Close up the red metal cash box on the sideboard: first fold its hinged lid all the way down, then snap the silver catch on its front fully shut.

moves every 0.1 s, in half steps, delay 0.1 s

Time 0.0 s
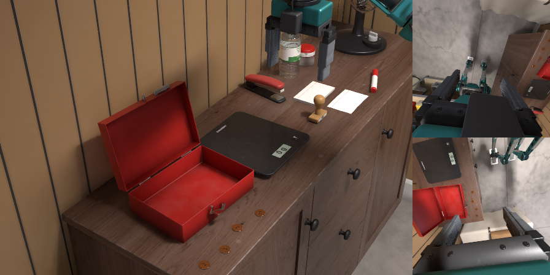C533 R541622485500600500581500441094e566583552 L610617418500600500419500559094e682574405

hold
R499500502500502500500
R493498505499508502500
R482498513498516504500
R470496522496526507500
R459496530495538509500
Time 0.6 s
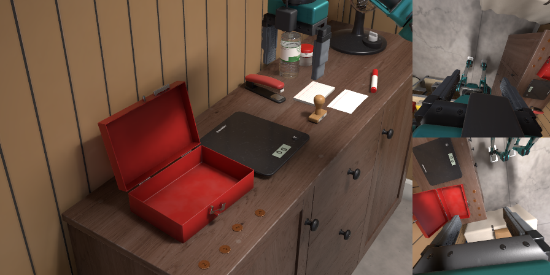C533 R538622487498600499575501434094e566584553 L610617418500600500419500559094e682574405

R449496538492550510500
R442498548491560509500
R436502558490568510500
R430506564490576510500
R429510571488582509500e498542529
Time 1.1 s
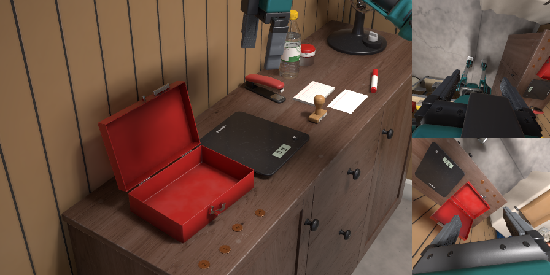C533 R523621500487599494529498404094e567590560 L610617418500600500419500559094e682574405

R429518575488586509500e496548528
R430526578486590508500e496548523
R433532575485594506500e495550518
R438538571485594506500e490552510
R441544566487592507500e486550504
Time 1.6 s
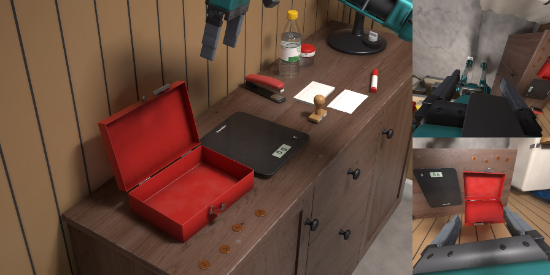C533 R504628520477597497447484417094e566603567 L610617418500600500419500559094e682574405

R445546559490590506500e484548496
R451546548490588506500e481546489
R456544538491584509500e480542487
R459540530494580511500e482536483
R461534522496574511500e480532478
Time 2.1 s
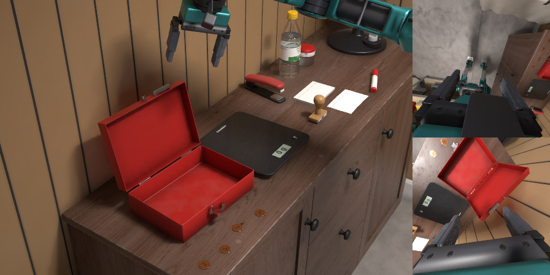C533 R490640533473596508405474485094e562616566 L610617418500600500419500559094e682574405

R465526513495566513500
R470520509497560514500
R474512506498554515500e484516475
R477506501498546515500e487508479 Le501496498
R480502498499538513500e490504481 Le500502500
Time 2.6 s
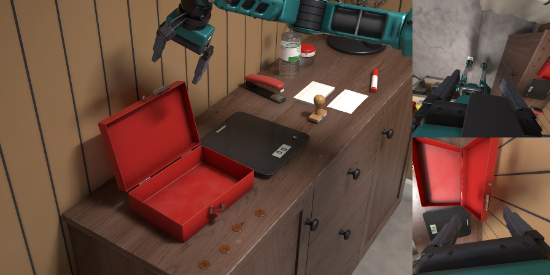C533 R481646536470593522417463541094e557623559 L610617418500600500419500559094e682574405

R485500498500532512500e487506482
R487498499500524509500e492504489
R492500498499514506500
R496498500500508504500
hold
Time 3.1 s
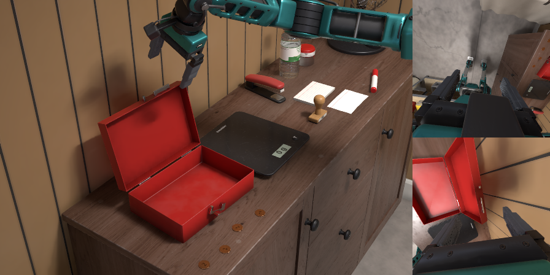C533 R477646536467590529432457559094e555624554 L610617418500600500419500559094e682574405

R500500500
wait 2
R496510503500500500460
R494522506500500500460
R491530509500500500460
R487532511500500500460
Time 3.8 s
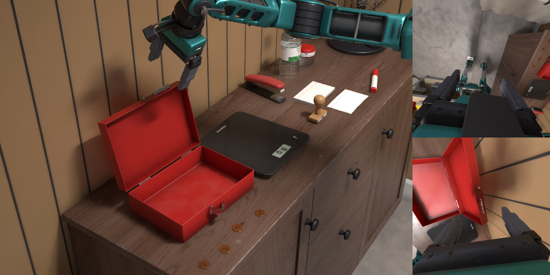C533 R477648537467590529433456559085e555624555 L610617418500600500419500559094e682574405

R487532511500500500460
R490532510
R487536511
R486542513
R483546514
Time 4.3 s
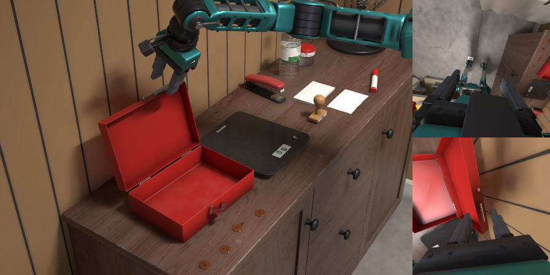C533 R473658540467590529433456559040e555625556 L610617418500600500419500559094e682574405

R483544514
R488532509
R495518504
R507506495501500503500
R517498486503500504500
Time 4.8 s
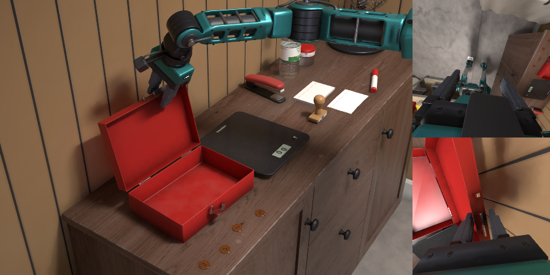C533 R470667542467590529433456559036e555627555 L610617418500600500419500559094e682574405

R527492476504498505500
R535490469506500506500
R542492461506500506500
R546496457506500506500
R549500456507500508500
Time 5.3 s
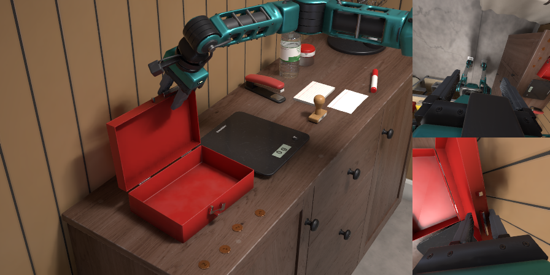C533 R478665536462586533435450557036e558623560 L610617418500600500419500559094e682574405

R549504456507500508500
R549510456506500506500
R549514456506500506500
R549520456507500508500
R546526457507500508511
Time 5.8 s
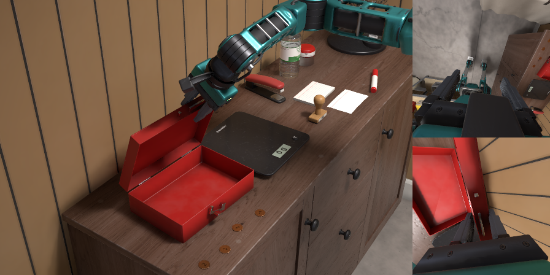C533 R491667524456581539439441553036e559622562 L610617418500600500419500559094e682574405

R543532460507500508500
R541538463507502508500
R538542468508502507500
R534546471508500507500
R532548472507500508500
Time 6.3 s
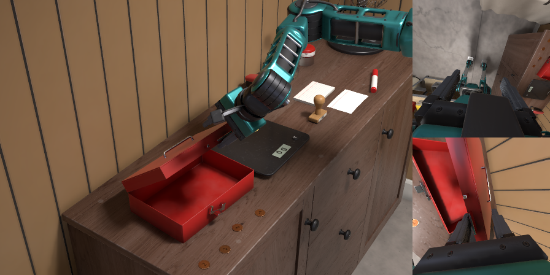C533 R503676513450574545445433549047e556628557 L610617418500600500419500559094e682574405

R529548473507500508500e488526473
R527548476506500506500e489524474
R520546481504500505500
R513540489504500505500
R507532495503500504500
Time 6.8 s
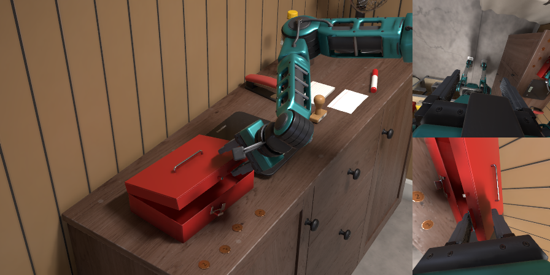C533 R511690506445568549449426545047e554636550 L610617418500600500419500559094e682574405

R504524497501500503500
R501516498502500501500
R500510500502500501500
R500506500
R500504500
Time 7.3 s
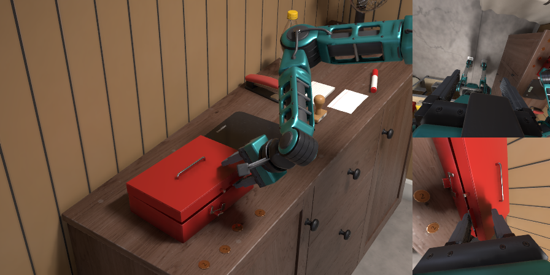C533 R512696505443565550451424543047e553639548 L610617418500600500419500559094e682574405

R500504500
hold
R500502500
R500502500
R500502500502500501500
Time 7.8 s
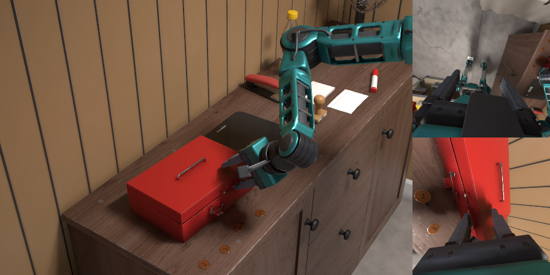C533 R512697505443565550451424543047e553639547 L610617418500600500419500559094e682574405

R500502500
R500502500
R500502500
R500502500
R500502500
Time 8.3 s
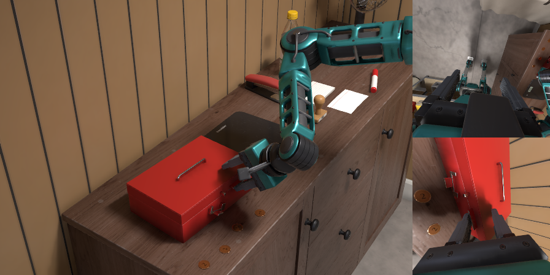C533 R512698505443565551451424542047e553640547 L610617418500600500419500559094e682574405

hold
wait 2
R505498496496504503500
R512494491492510502540
R520490481482520504540
R525488471473534508540
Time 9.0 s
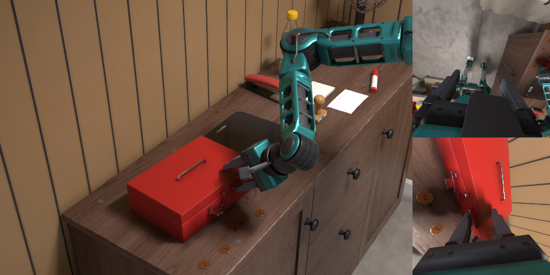C533 R514697504445566551455425549047e553641546 L610617418500600500419500559094e682574405

R524490461464552512540
R521492454456566514537
R512498449456572514500e493516459
R500506450460574515500e489506453
R486514456464578515500e491504454
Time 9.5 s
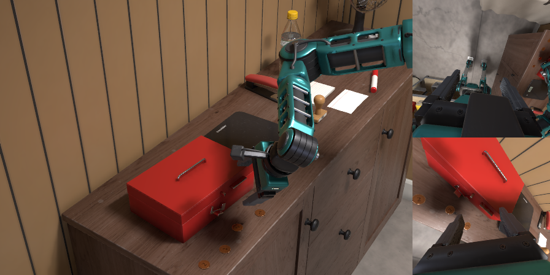C533 R519695493462578549496445584084e552645539 L610617418500600500419500559094e682574405

R478522465468578512500
R476528482474570511500
R479528497481560510500
R484520505487544507500
R492514507491530504500
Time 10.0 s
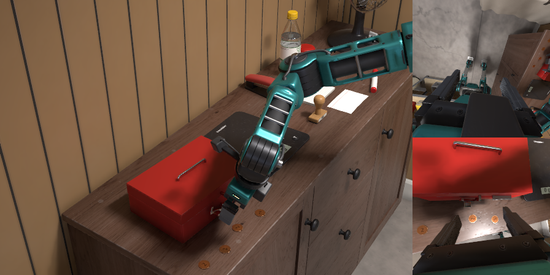C533 R514701486486588545559472575094e551648529 L610617418500600500419500559094e682574405

R495508504496518503500
R498504504499510502500
hold
R499500502
hold
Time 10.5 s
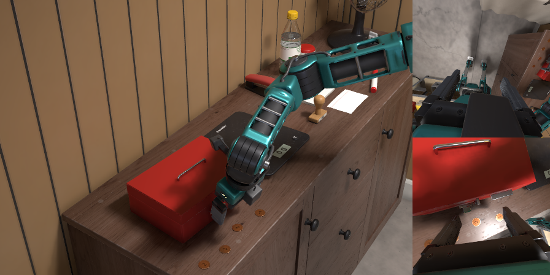C533 R513704487491590543572476566094e551648529 L610617418500600500419500559094e682574405

hold
R501510507
R502520513
R503522515
R503518515
R505502512
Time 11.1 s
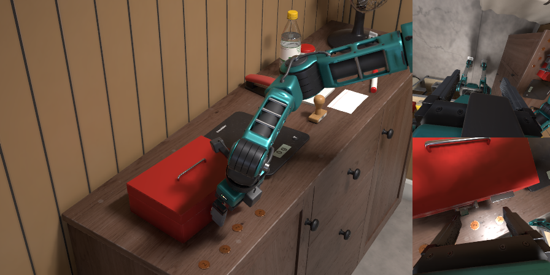C533 R513707489491590543572476566094e552649531 L610617418500600500419500559094e682574405

R504484509
R506474510
R509472512
R510474515
R513480514
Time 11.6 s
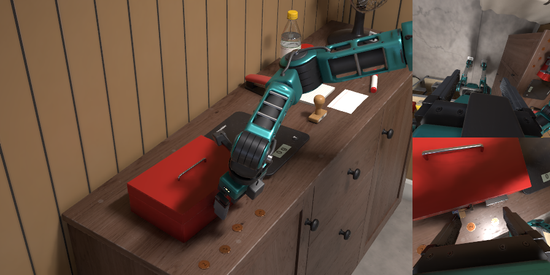C533 R514703492491590543571476566094e551647535 L610617418500600500419500559094e682574405

R511484513
R509490509
R505494507
R504498505
hold
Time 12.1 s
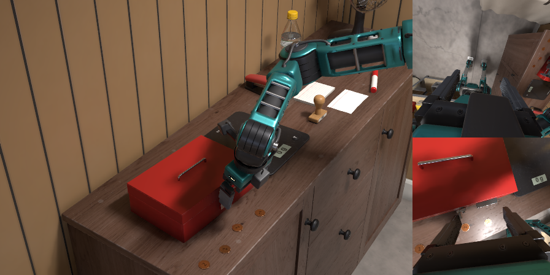C533 R517700495491590543571476566094e552644539 L610617418500600500419500559094e682574405

hold
R504500505
R507498508
R505498507501498498500
R503500504
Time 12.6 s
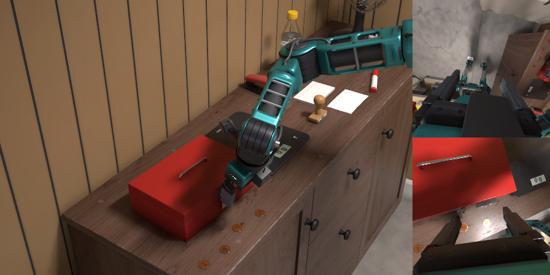C533 R518699496491590543571476566094e552644540 L610617418500600500419500559094e682574405

hold
R502500501500502500500
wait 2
R499500497501498498500
R496498491
R494486481500498500500
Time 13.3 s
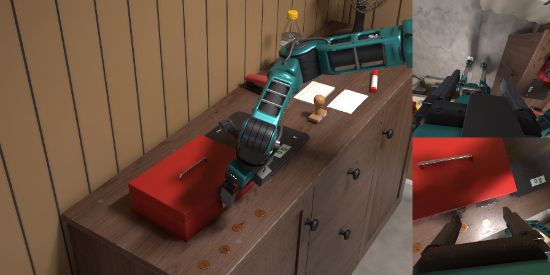C533 R518699496491590543570476567094e552644540 L610617418500600500419500559094e682574405

R496472475
R497458469e490488472
R495448463e488478468
R497448464e485470464
R500454468e489470471
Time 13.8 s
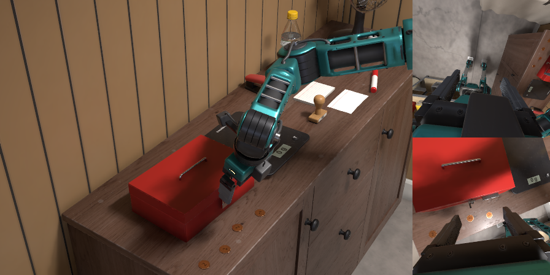C533 R516689487490590542570476567094e550642533 L610617418500600500419500559094e682574405

R499464477e491470479
R500478484e494478485
R499490493
hold
hold
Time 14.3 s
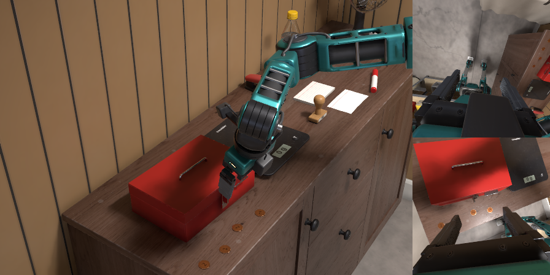C533 R516682483490590543570476567094e548636528 L610617418500600500419500559094e682574405

hold
hold
hold
hold
hold
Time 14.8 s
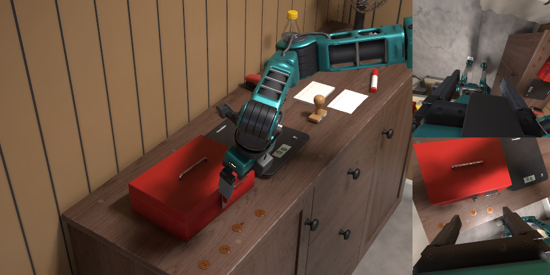C533 R516682483490590542570476567094e548636528 L610617418500600500419500559094e682574405

hold
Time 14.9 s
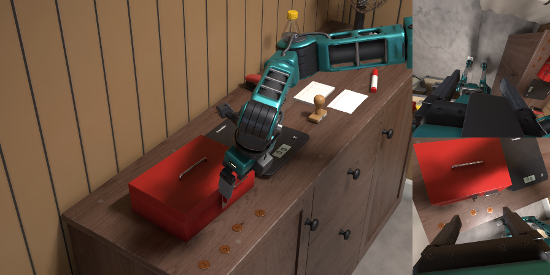C533 R516682483490590542570476567094e548636528 L610617418500600500419500559094e682574405

hold
hold
hold
hold
hold
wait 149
done
